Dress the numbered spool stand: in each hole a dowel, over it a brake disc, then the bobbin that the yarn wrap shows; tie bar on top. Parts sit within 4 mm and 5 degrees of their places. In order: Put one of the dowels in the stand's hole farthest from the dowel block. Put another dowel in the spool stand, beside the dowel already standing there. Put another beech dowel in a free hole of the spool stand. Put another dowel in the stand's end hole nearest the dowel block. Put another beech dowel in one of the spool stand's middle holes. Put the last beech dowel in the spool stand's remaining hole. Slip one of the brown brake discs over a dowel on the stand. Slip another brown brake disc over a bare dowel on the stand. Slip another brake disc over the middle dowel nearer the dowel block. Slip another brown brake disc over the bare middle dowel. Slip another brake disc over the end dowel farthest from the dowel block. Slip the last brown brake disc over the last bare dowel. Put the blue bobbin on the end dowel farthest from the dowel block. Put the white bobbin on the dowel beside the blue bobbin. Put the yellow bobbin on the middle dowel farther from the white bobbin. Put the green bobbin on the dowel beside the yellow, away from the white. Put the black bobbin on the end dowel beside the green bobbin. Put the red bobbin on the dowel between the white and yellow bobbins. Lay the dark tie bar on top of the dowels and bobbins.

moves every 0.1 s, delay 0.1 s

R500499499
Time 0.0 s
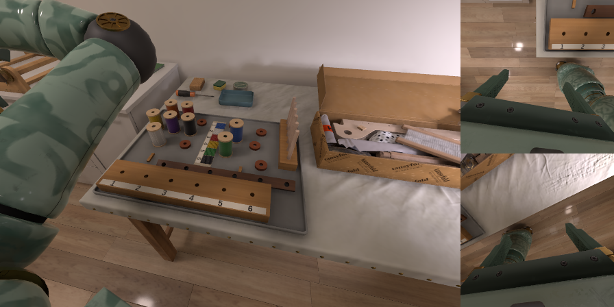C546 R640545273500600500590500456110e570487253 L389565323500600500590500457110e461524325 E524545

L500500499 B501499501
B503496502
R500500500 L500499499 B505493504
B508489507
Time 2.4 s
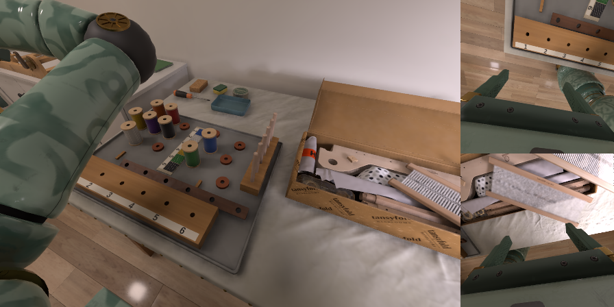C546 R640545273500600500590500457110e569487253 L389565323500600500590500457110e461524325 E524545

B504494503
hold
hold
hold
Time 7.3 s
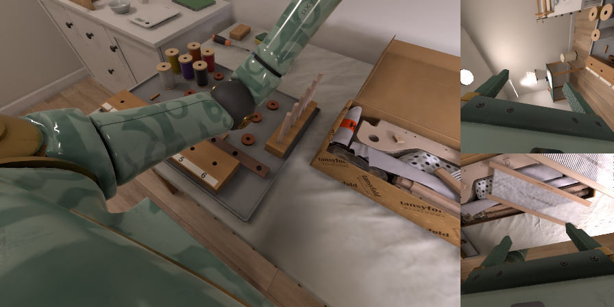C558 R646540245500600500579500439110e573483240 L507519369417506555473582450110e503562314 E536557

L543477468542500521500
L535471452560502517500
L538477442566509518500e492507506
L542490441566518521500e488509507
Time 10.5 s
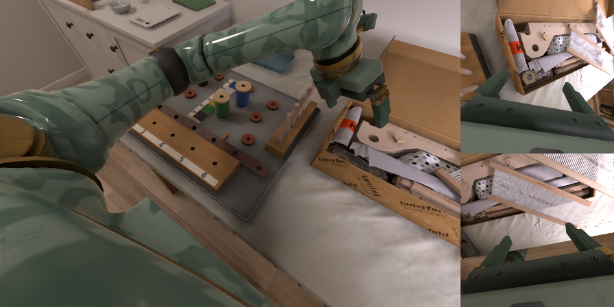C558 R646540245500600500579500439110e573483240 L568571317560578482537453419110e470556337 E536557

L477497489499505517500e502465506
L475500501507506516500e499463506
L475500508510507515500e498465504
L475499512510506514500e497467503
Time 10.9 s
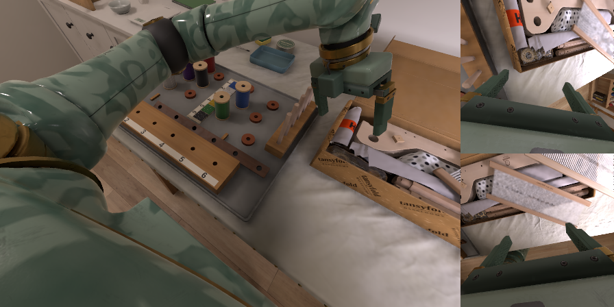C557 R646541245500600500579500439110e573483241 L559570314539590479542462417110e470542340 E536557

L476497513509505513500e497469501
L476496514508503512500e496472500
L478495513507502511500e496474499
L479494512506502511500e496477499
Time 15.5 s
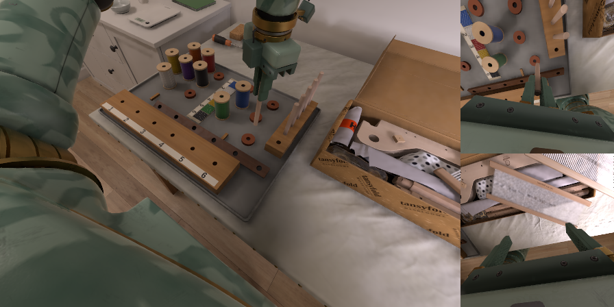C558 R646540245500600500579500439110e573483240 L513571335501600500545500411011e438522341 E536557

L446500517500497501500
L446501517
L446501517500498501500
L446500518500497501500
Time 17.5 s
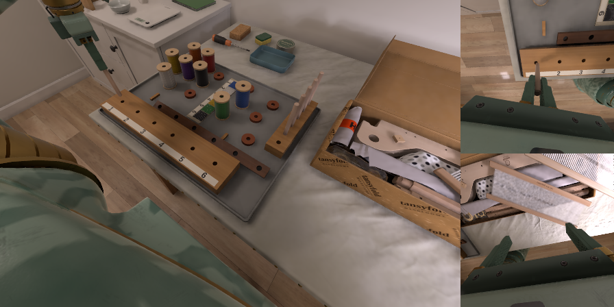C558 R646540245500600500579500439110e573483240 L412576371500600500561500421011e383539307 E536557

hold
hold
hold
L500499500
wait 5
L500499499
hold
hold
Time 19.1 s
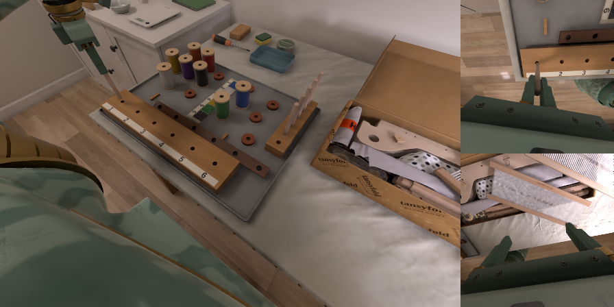C558 R646540245500600500579500439110e573483240 L411580370499600500561500421011e382539306 E536557

Re500500501 L499510499e499505498
L500507500500500499500
L500504500
hold
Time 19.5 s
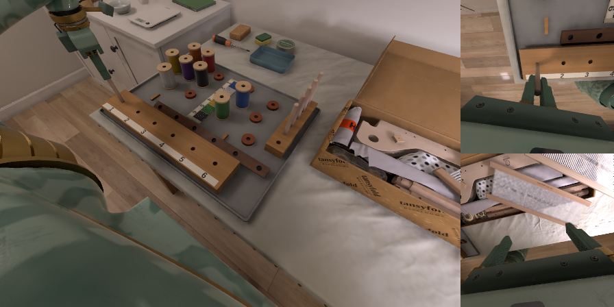C558 R646541245500600500579500439110e573484241 L411583371500600500561500421011e382541306 E536557

hold
hold
L500501499
L500504499
L500508499
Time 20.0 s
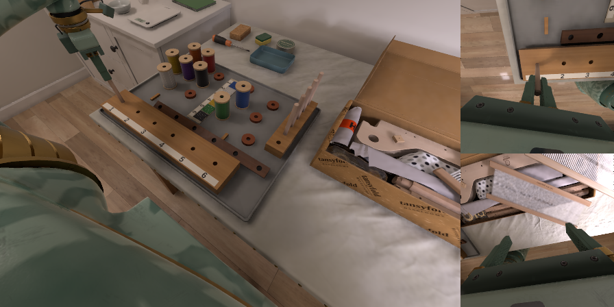C558 R646541245500600500579500439110e573484241 L411584371500600500561500421011e382541306 E536557

L500510499
L500509499
L500505499500500500519
L500502499
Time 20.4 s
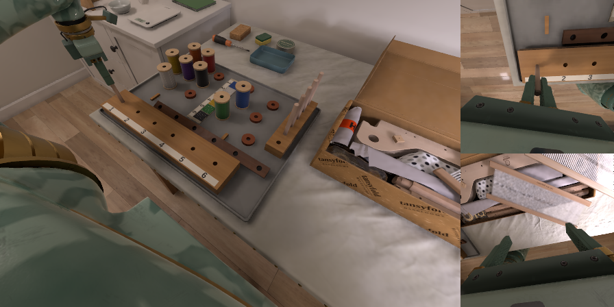C558 R646541245500600500579500439110e573484241 L411588371500600500561500421011e382541305 E536557

hold
hold
hold
L500494500
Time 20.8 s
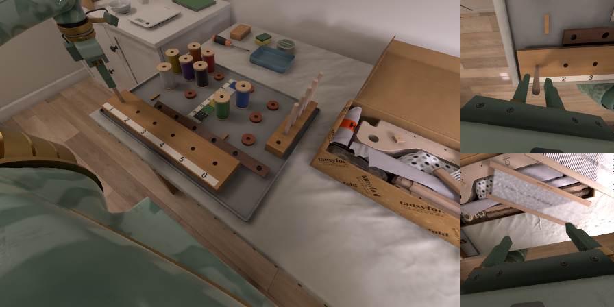C558 R646541245500600500579500439110e573484241 L411588371500600500561500421030e382541305 E536557

L500486500
L500475500
L501466499
L508466498
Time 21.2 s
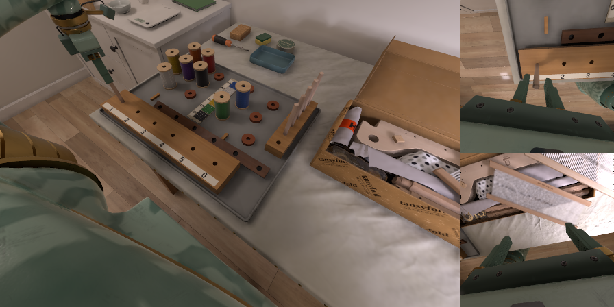C558 R646541245500600500579500439110e573484241 L411581370500600500561500421030e382540306 E536557

L517472496500501500500
L530482492500502500500
L541491489500502500500
L547497487500502500500
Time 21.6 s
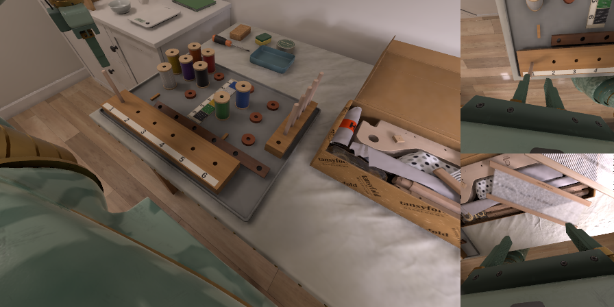C558 R646541245500600500579500439110e573484241 L421570368500600500559500419030e385537310 E536557

L550499486500503500500
L551500486500503500500
L552501486500502499500
L551500486500502499500
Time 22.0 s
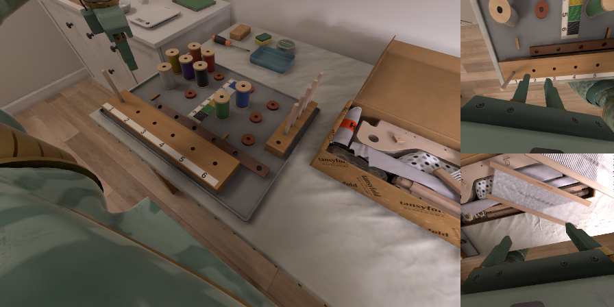C558 R646541245500600500579500439110e573484241 L443570362499600501556501417030e391535318 E536557

L551500486500503499500e523492524
L552500486500503499500e527489524
L552499486500503500500
L551500487500503500500
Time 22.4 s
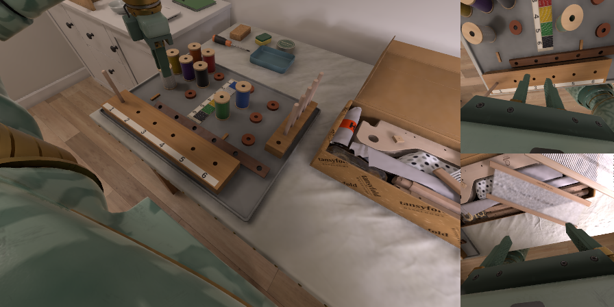C558 R646541245500600500579500439110e573484241 L466570355500600500553501415030e403531328 E536557

L551500487
L551500486500502499500
L552500486500503499500
L551500487500503499500
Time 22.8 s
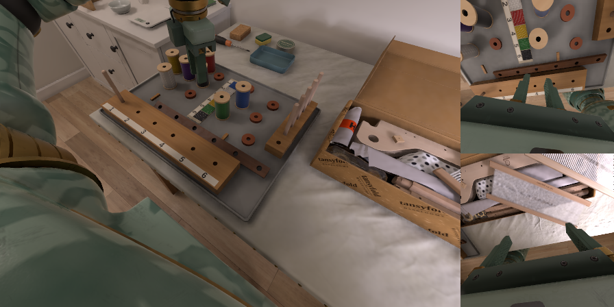C558 R646541245500600500579500439110e573484241 L488571349499600500550501413030e421527337 E536557

L551500487500503499500
L551499487
L552499487501502499500
L552500487501503499500
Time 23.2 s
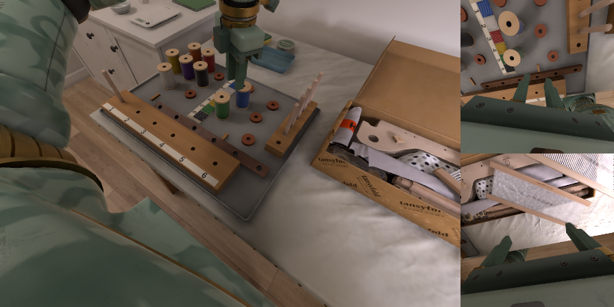C558 R646541245500600500579500439110e573484241 L510570343499600500547500412030e442524341 E536557

L551500487500503499500
L550500488500502499500
L546502489501502499500
L537505491501502499500
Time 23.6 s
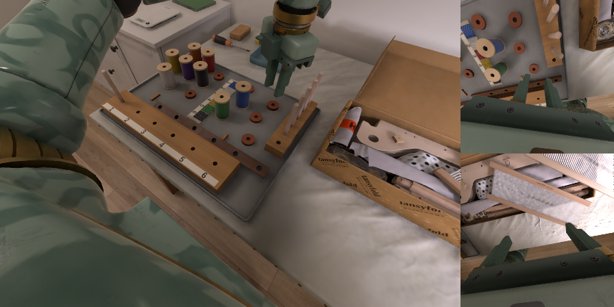C558 R646541245500600500579500439110e573484241 L532571337499600500543500410030e463523340 E536557

L527507494500502499500
L515507497
L506505499
L501502500
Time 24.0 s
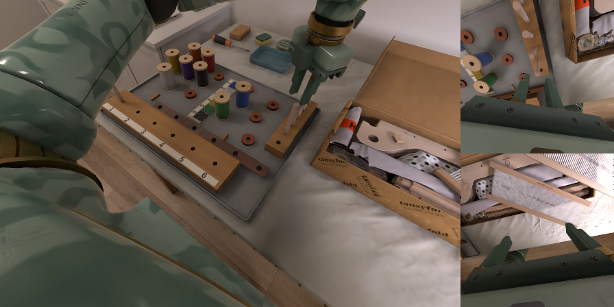C558 R646541245500600500579500439110e573484241 L542574334500600500541500409030e471525339 E536557

hold
hold
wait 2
L499503500
L499508500
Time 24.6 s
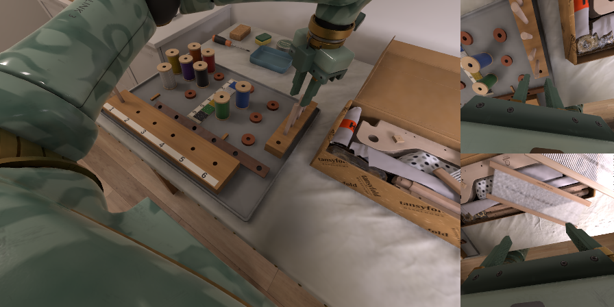C558 R646541245500600500579500439110e573484241 L543574334500600500541500409030e471526339 E536557

L500516501
L500522501
L499524501
L499522500
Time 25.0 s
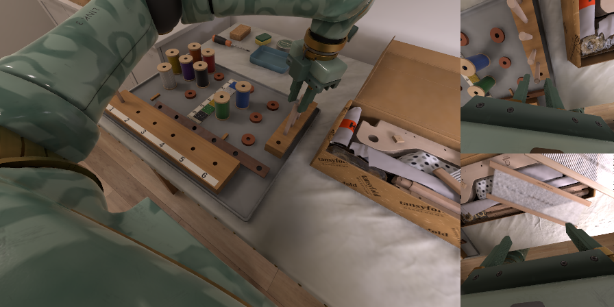C558 R646541245500600500579500439110e573484241 L543582335500600500541500409030e470531339 E536557

L499516500
L500510499
L500504499
hold
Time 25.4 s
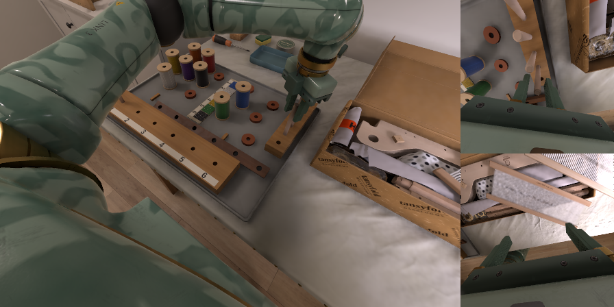C558 R646541245500600500579500439110e573484241 L543589335500600500541500409030e470534339 E536557

hold
L499499500500500500470
hold
hold
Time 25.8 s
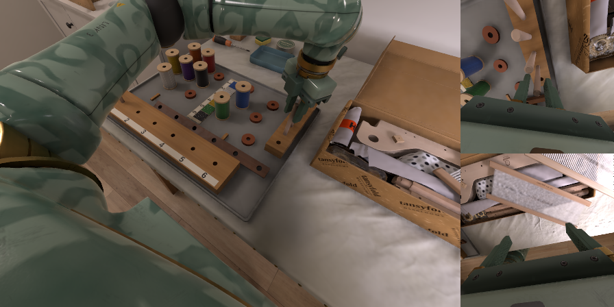C558 R646541245500600500579500439110e573484241 L542589335500600500541500409011e470534340 E536557

hold
L500498500
L500493500
L500485500
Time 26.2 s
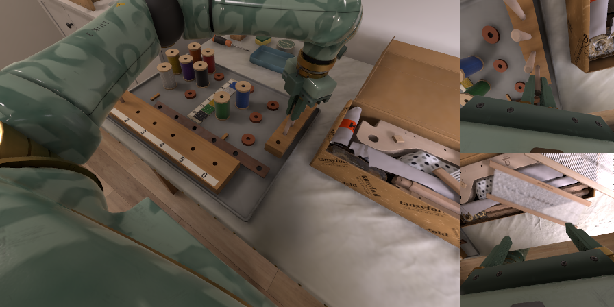C558 R646541245500600500579500439110e573484241 L543588335500600500541500409011e470534339 E536557

L499474500
L497465500
L488467502501499500500
L476474504500498500500
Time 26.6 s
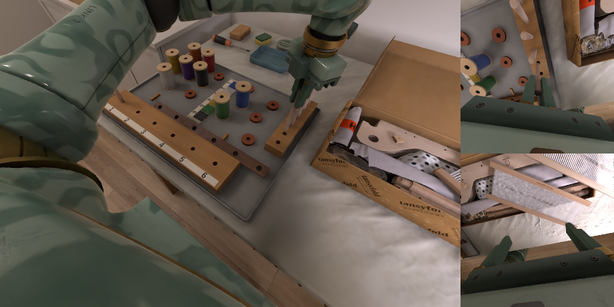C557 R646541245500600500579500439110e573484241 L540575336500600501542500409011e468525339 E536557

L463486507499498500500
L452494508499497500500
L446499509500497501500
L445500509500497501500
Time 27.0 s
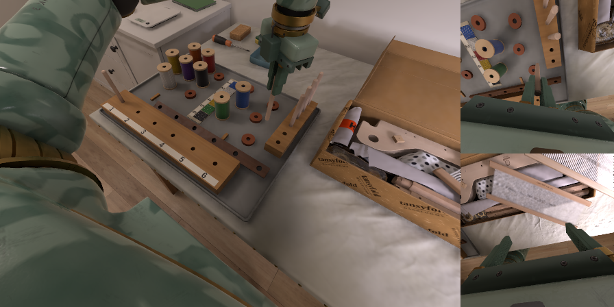C558 R646541245500600500579500439110e573484241 L522571339501600501545500411011e449523342 E536557

L445501509499497501500
L444501510499497501500
L444501510500497501500
L445500509500497501500
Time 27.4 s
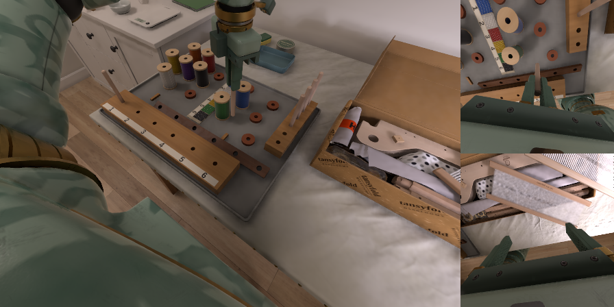C558 R646541245500600500579500439110e573484241 L498572344501600500549500413011e426526339 E536557

L444500510500497501500
L444501510499497501500
L445501510499497501500
L445501510500497501500
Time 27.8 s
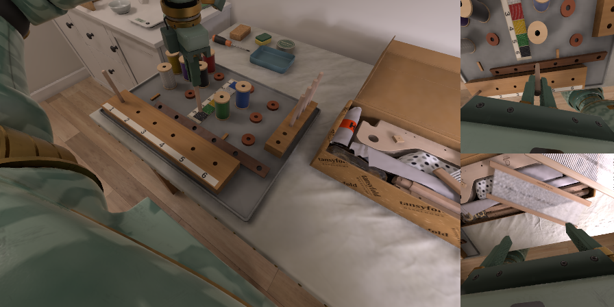C558 R646541245500600500579500439110e573484241 L474572349501600500553500415011e405530330 E536557

L445500509500497500500
L444500510500497500500
L443501511500496501500
L445501510
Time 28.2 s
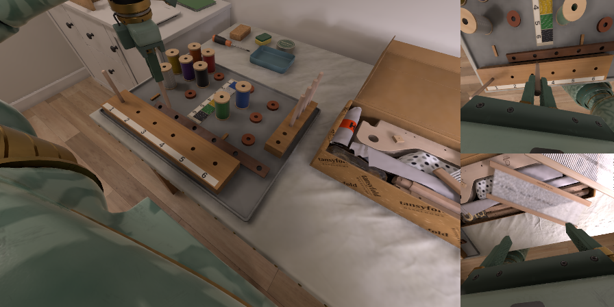C558 R646541245500600500579500439110e573484241 L450572354501600500557500418011e390535317 E536557

L449502509500497501500
L453504509500497501500
L463507507500498501500
L475510504
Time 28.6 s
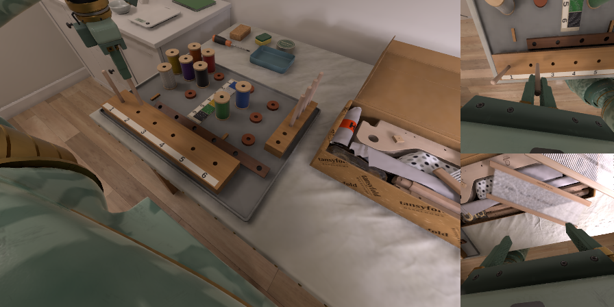C558 R646541245500600500579500439110e573484241 L431574358501600500560500420011e383539307 E536557

L487510502500499500500e495506494
L495508501e498505498
L499504500e500503500
hold
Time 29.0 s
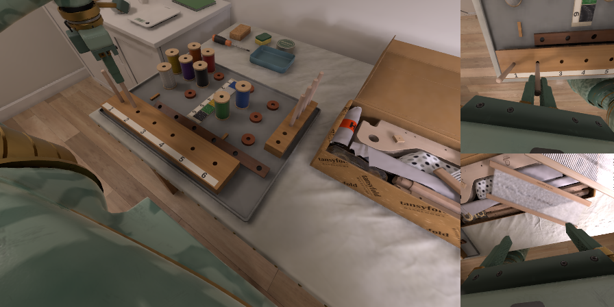C558 R646540245500600500579500439110e573484241 L427577359500600500561500421011e381540305 E536557

hold
hold
hold
L500503499
L500507498
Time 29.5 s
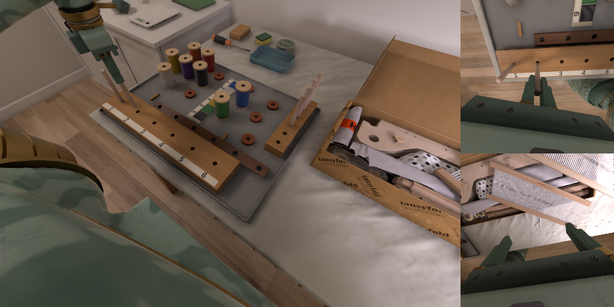C558 R646540245500600500579500439110e573484241 L427578358500600500561500421011e381540305 E536557

L500509498
L499510499
L500509499
L500507499
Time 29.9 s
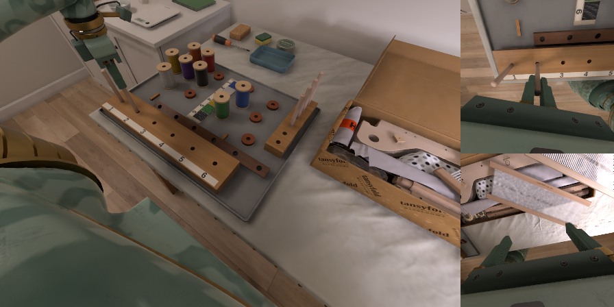C558 R646540245500600500579500439110e573484241 L427582358500600500561500421011e381541304 E536557

L500504499
hold
hold
hold
L500502499
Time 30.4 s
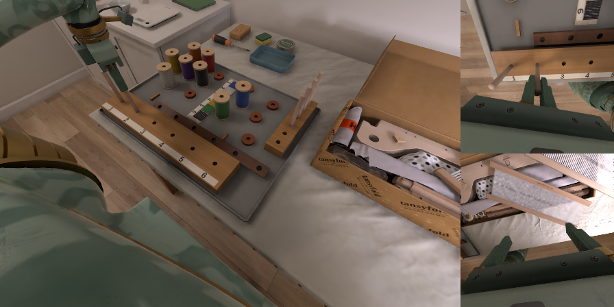C558 R646540245500600500579500439110e573484241 L427583358500600501561500421011e381541304 E536557

L500505499
L500508499
L499510499
L500508499
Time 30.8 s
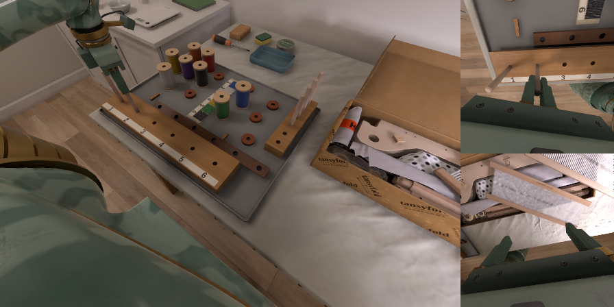C558 R646540245500600500579500439110e573484241 L427587358500600501561501421011e380541303 E536557

L500505499499500500519
hold
hold
hold
